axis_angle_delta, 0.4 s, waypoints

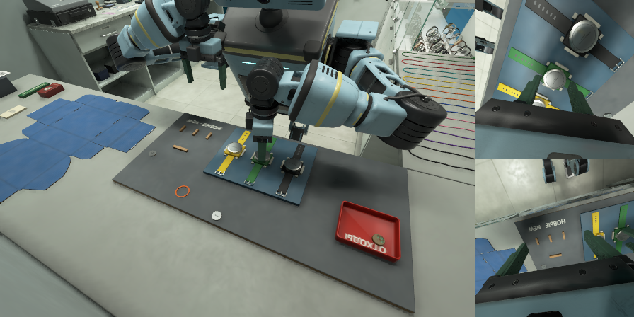R 341 -129 180, 0 0 -100, 0 100 0, 110. L 443 102 66, 0 -1 -100, 95 32 -1, 55. Base. Camera 869 262 493, -61 -35 -71, -45 89 -5

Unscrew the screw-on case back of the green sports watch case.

left position: 0.0 0.1 -2.0; rotation: 0.48 0.70 0.53 0.1
base: 0.0 0.0 0.0
